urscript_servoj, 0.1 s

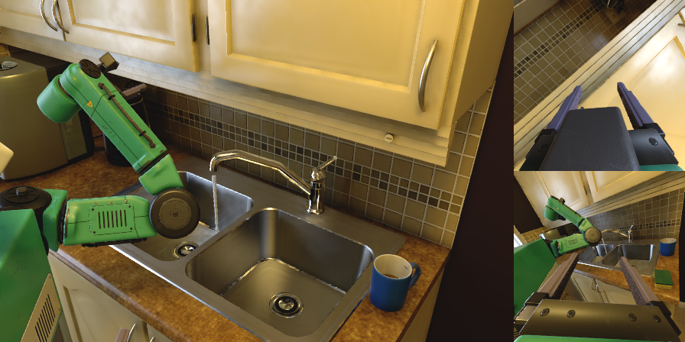R joints 0 42 23 124 -52 79 -27, 321 -120 468, 12 99 -7, 92 -14 -38, 80. L joints 79 1 31 135 -53 -89 102, 221 549 588, 38 92 -11, -73 37 58, 68. Torso joints 772. Camera 385 -467 886, 11 87 -48, 99 -13 0
servoj([-0.0008, 0.7311, 0.3935, 2.1684, -0.9032, 1.3815, -0.4690]) # right
rq_move(0) # right
servoj([1.3840, 0.0237, 0.5339, 2.3578, -0.9305, -1.5578, 1.7752]) # left
rq_move(37) # left
set_torso([0.772])

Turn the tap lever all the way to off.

servoj([1.2881, -0.0225, 0.4521, 2.3948, -0.9550, -1.6432, 1.6033]) # left
rq_move(75) # left
